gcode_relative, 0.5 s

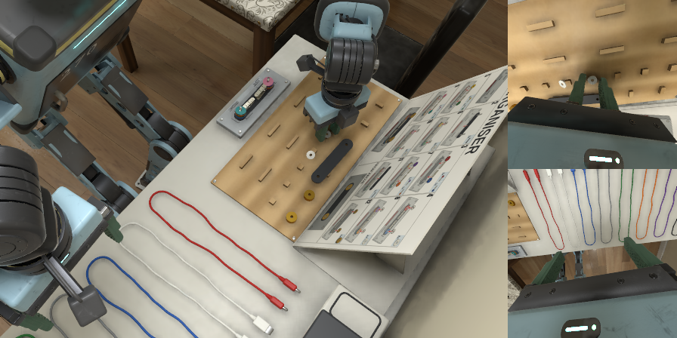R 425 -344 272, 0 1 -100, 0 -100 -1, 110. L 533 147 20, 0 0 -100, 46 89 0, 25. Base. Camera 660 -363 813, -23 40 -89, 84 53 2

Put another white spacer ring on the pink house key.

T2 G91 G1 X0.1 Y0.5 Z-1.7 A0.0 B0.0 C0.0 S10.8
